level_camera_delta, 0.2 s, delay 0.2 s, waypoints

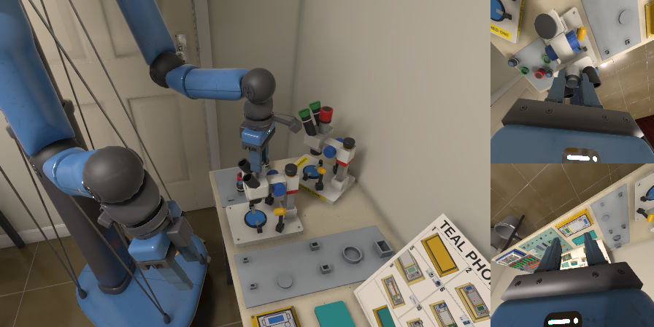R -106 501 311, 32 95 -5, 14 0 99, 44. L 29 560 657, 2 100 0, -44 1 -90, 28. Base. Camera 801, -1 65 76, 100 1 0

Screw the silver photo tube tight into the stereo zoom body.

R501501500 L501503501500500500508 B500500500
